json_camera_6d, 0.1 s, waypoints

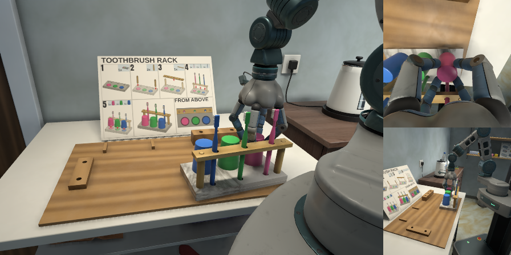R 172 25 654, -3 92 39, 89 20 -40, 46, tips 0 -33 157, 33 0 157, 0 32 157, -32 0 157. Base. Camera 1147, 3 -92 -40
{"arm": {"position": [0.172, 0.025, 0.654], "rotation": [0.446, -0.340, 0.828, 0.895, 0.196, -0.402], "gripper": 0.046, "thumb": [0.000, -0.033, 0.157], "index": [0.033, 0.000, 0.157], "middle": [0.000, 0.032, 0.157], "ring": [-0.032, 0.000, 0.157]}, "base": [0.000, 0.000, 0.000]}

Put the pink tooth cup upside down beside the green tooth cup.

{"arm": {"position": [0.172, 0.025, 0.654], "rotation": [0.439, -0.350, 0.828, 0.898, 0.200, -0.391], "gripper": 0.052, "thumb": [0.000, -0.037, 0.157], "index": [0.036, 0.000, 0.157], "middle": [0.000, 0.035, 0.157], "ring": [-0.035, 0.000, 0.157]}, "base": [0.000, 0.000, 0.000]}
